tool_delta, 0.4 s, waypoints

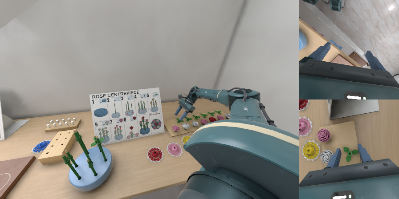R 213 467 570, -47 87 -16, -33 -1 94, 52. L -453 289 -89, 0 100 0, -73 0 -68, 110. Base. Head -43 30. Camera 523, 0 50 87, 100 0 0

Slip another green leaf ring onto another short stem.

R487507504500500499500 L500500500 B500500500 E500500
